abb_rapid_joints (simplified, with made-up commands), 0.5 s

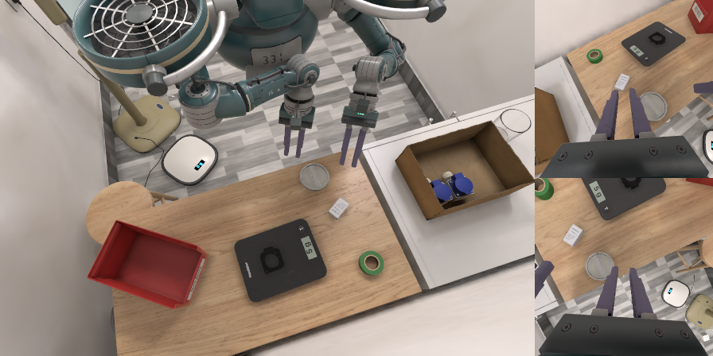R joints 95 5 -94 109 78 -99 -47, 305 -16 134, 31 -18 -93, -50 -87 0, 20. L joints 21 39 -24 136 -142 83 21, 378 115 134, 63 -36 -69, -50 -87 0, 20. Torso joints 505. Camera 651 -150 838, -38 6 -92, 29 96 -6
T_ROB_R: MoveAbsJ [95.3,5.5,-94.1,109.1,78.5,-99.1,-47.2], v10, fine, tool0;
T_ROB_R: g_MoveTo 20.4;
T_ROB_L: MoveAbsJ [20.8,38.5,-23.9,136.0,-141.9,82.8,20.6], v10, fine, tool0;
T_ROB_L: g_MoveTo 19.6;
Set_torso [504.6];

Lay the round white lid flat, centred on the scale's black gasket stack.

T_ROB_R: MoveAbsJ [95.5,5.5,-94.0,109.1,78.6,-99.2,-47.2], v20, fine, tool0;
T_ROB_L: MoveAbsJ [21.0,38.4,-23.8,136.1,-141.8,83.2,20.6], v20, fine, tool0;
Set_torso [496.7];
